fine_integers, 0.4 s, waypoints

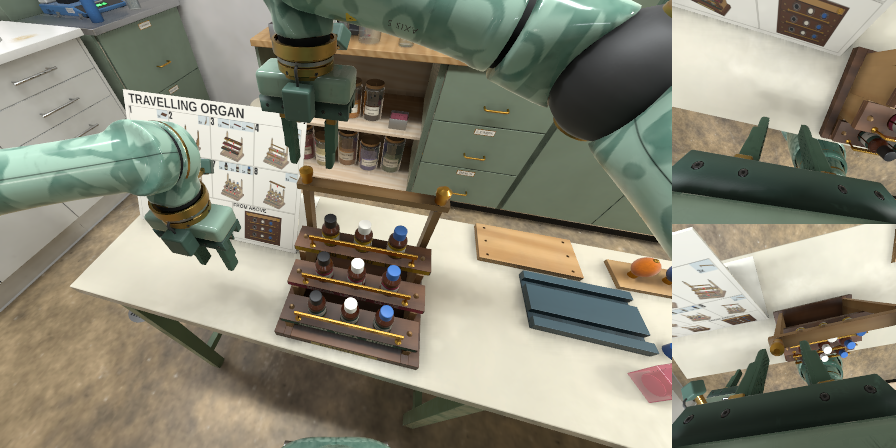R 507 36 279, -1 1 -100, -23 -97 -1, 44. L 420 204 130, -1 0 -100, -23 -97 0, 41. Base. Head 0 50. Camera 172 1 519, 64 0 -77, 0 -100 0
50717,3598,27874,-31129,3595,168,4375,42027,20373,12990,31171,-3627,-93,4133,0,0,0,3,8707

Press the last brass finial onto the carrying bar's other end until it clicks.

50557,-5153,28744,-31145,3590,219,4369,42027,20324,12998,31178,-3626,-93,4133,-10,-18,-3,0,8713
